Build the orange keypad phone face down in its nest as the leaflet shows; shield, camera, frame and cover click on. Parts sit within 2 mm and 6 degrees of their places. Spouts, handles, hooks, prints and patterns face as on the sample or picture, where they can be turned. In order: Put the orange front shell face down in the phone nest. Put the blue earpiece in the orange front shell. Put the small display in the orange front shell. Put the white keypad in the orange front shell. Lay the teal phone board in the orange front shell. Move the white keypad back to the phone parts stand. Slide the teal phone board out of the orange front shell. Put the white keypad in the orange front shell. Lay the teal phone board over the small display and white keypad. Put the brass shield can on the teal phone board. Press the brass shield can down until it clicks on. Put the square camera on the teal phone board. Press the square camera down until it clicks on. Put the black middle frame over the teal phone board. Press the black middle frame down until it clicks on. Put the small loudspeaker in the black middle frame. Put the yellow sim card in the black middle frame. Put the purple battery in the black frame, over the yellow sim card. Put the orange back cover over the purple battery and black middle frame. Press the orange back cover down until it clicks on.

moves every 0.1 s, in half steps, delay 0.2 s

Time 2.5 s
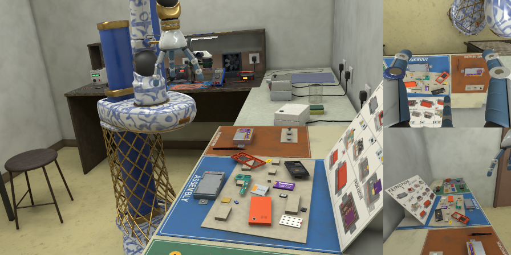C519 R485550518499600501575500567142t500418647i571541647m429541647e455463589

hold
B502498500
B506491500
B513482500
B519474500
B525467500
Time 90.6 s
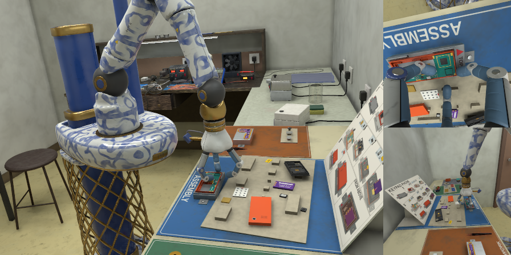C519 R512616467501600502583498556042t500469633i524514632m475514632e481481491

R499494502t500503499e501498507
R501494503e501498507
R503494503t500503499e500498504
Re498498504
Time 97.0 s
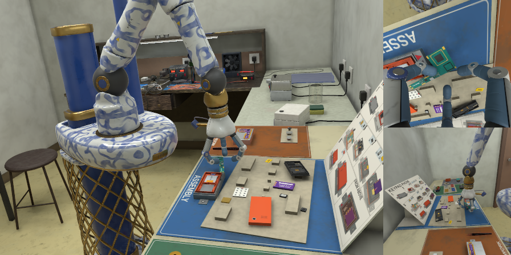C519 R519612487508600504590492543043t500470632i526515633m475515633e479477502

R508508535501506498500
R506514520501504498500
R502518510
R499518502
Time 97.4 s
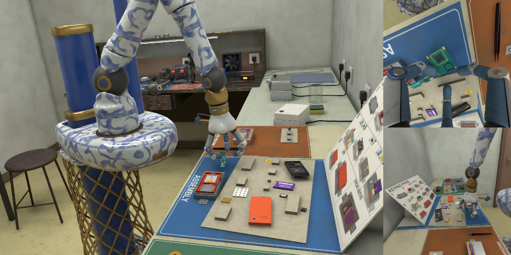C519 R521614496510599504592489538043t500470632i526515633m475515633e481478505

R500514500
R501510498
hold
hold
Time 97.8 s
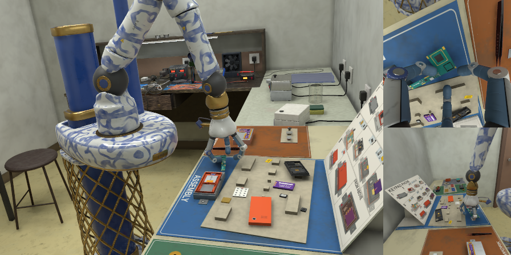C519 R521617497510599505592489537043t500470632i526515633m475515633e483480503

hold
R499504502
R499510502
R500512500
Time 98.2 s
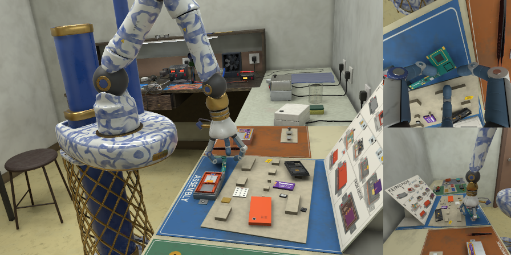C519 R521618497510599505592489537043t500470632i526515633m475515633e484480503

R501512498
R498510499
R500506500
R501502498
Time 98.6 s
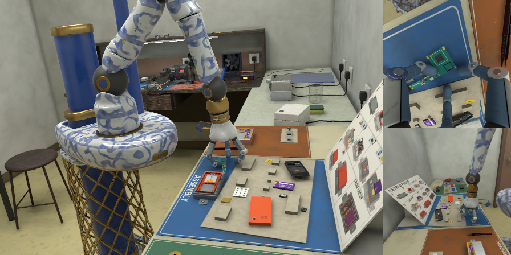C519 R521621497510599505592489537043t500470632i526515633m475515633e486482502

R499500497
R498498495
R498498495
R498500495
